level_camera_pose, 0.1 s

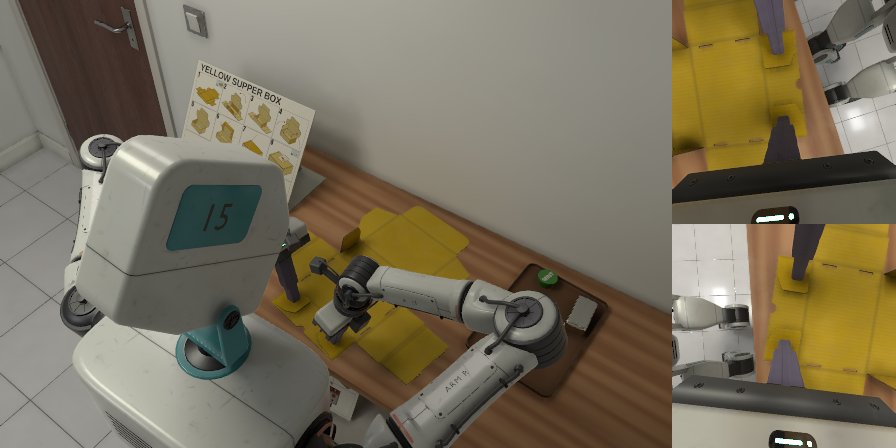R 0 1044 687, -17 97 19, 73 0 68, 0. L -89 1045 793, 18 97 -17, -73 2 -69, 0. Base. Camera 1064, 0 72 69, 100 0 0
R500761422483597519573500568000 L478761448518597483427502431000 B500500500

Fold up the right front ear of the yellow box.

R500760422483597518573500568000 L477763448518597481427500431000
